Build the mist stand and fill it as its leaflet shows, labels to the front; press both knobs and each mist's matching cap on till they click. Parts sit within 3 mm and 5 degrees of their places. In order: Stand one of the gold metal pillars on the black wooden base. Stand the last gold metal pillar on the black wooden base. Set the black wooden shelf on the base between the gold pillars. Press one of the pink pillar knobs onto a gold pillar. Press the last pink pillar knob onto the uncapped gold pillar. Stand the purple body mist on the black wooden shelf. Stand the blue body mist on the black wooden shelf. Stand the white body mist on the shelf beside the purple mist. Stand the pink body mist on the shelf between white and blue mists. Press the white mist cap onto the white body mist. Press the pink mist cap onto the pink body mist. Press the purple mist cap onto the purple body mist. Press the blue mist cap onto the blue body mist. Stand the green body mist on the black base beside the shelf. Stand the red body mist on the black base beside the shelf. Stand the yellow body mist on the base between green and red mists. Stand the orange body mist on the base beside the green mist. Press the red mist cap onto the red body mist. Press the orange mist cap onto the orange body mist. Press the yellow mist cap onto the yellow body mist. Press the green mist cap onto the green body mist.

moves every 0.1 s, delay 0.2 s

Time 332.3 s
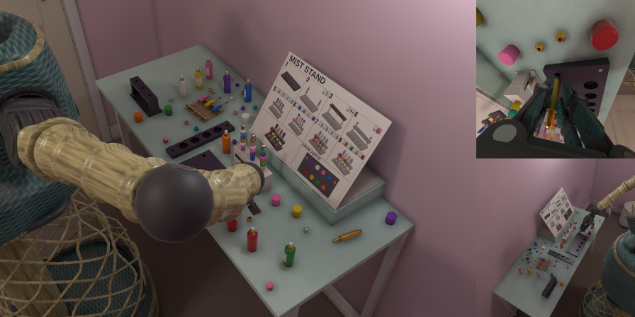C546 R504761471496582557400500493016e477632354

R500505500
R500506500
R500500501
hold
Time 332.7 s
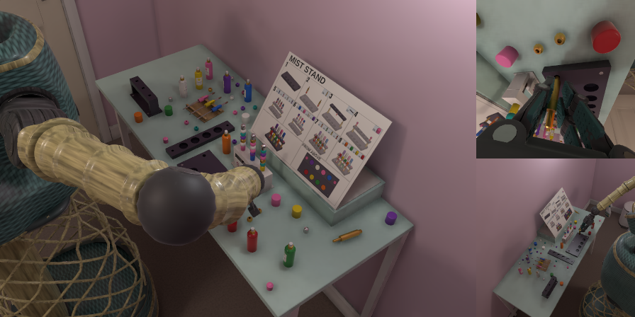C546 R504762471496582557400500493016e478634353

hold
R499500500
hold
hold
